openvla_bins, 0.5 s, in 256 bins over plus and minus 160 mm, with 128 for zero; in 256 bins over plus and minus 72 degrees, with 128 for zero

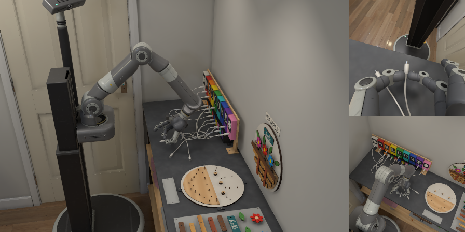R -54 140 2206, -58 76 29, -35 -55 76, 4, tips 0 -16 159, 30 94 176, 0 11 161, -30 95 176. Base. Camera 2144, -1 -86 -50

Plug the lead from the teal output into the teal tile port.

148 91 130 129 178 156 0 128 135 122 128 128 128 128 117 118 128 128 128 128 128 128
